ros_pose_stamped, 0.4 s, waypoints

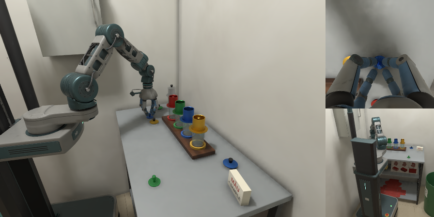R 526 267 37, 0 0 -100, 59 81 0, 26, tips 0 -23 158, 22 0 158, 0 23 158, -22 0 158. Camera 453 -749 486, 14 91 -39, 99 -17 -3
pose: {position: {x: 0.5259, y: 0.2672, z: 0.0368}, orientation: {x: -0.309, y: -0.951, z: 0.001, w: 0.000}}
gripper: {position: 0.0262}
thumb: {thumb_x: 0.0000, thumb_y: -0.0226, thumb_z: 0.1579}
index: {index_x: 0.0221, index_y: 0.0000, index_z: 0.1577}
middle: {middle_x: 0.0000, middle_y: 0.0226, middle_z: 0.1576}
ring: {ring_x: -0.0224, ring_y: 0.0000, ring_z: 0.1578}

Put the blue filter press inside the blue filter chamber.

pose: {position: {x: 0.5265, y: 0.2673, z: 0.0341}, orientation: {x: -0.309, y: -0.951, z: 0.000, w: 0.000}}
gripper: {position: 0.0162}
thumb: {thumb_x: 0.0000, thumb_y: -0.0166, thumb_z: 0.1579}
index: {index_x: 0.0161, index_y: 0.0000, index_z: 0.1577}
middle: {middle_x: 0.0000, middle_y: 0.0176, middle_z: 0.1576}
ring: {ring_x: -0.0164, ring_y: 0.0000, ring_z: 0.1578}
